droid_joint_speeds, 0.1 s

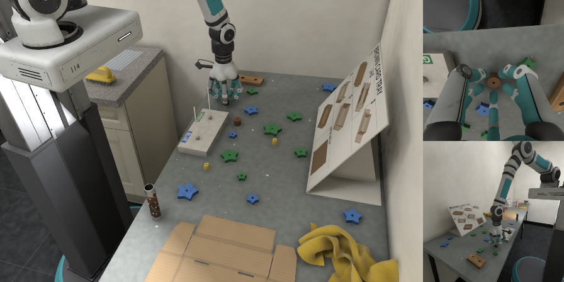R joints -64 65 95 0 20 21, 285 461 832, 0 -1 -100, 73 68 -1, 40, tips 0 -28 146, 27 -8 146, 16 23 146, -16 23 146, -27 -9 146. Torso joints 867. Base. Camera 818 -552 1568, -40 66 -64, 88 46 -7

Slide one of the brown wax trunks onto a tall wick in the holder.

[0.00, 0.02, -0.01, 0.00, -0.01, 0.00, 0.79, 0.000, 0.040, 0.000, -0.038, 0.008, -0.008, -0.020, -0.020, 0.000, 0.020, -0.030, 0.000, 0.041, 0.011, 0.000, 0.000, 0.000, 0.000, 0.00]
